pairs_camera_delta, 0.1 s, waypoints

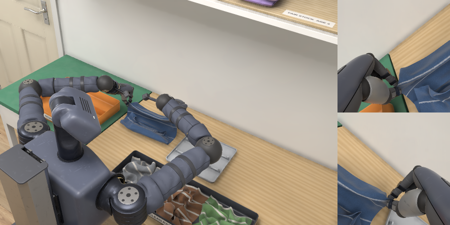R 26 22 1693, 3 69 73, 47 -65 60, 0, tips 14 39 125, 17 51 126, 6 45 62, -10 43 56, -22 42 51. L -194 -47 1801, 4 69 72, -58 60 -55, 0, tips 15 -39 125, 17 -52 126, 7 -45 63, -10 -43 56, -22 -42 51. Camera 1183, 5 -78 -62

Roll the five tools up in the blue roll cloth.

R: position x=-9 y=+12 z=-16 rotation rx=-0.3 ry=-0.1 rz=+0.1 thumb thumb_x=+5 thumb_y=+34 thumb_z=-17 index index_x=+7 index_y=-34 index_z=-19 middle middle_x=+0 middle_y=+0 middle_z=+0 ring ring_x=+0 ring_y=+0 ring_z=+0 little little_x=+0 little_y=+0 little_z=+0 | L: position x=-10 y=+9 z=-12 grip=+1 thumb thumb_x=+5 thumb_y=-34 thumb_z=-17 index index_x=+7 index_y=+34 index_z=-19 middle middle_x=+0 middle_y=+0 middle_z=+0 ring ring_x=-1 ring_y=+0 ring_z=+0 little little_x=+0 little_y=+0 little_z=+0
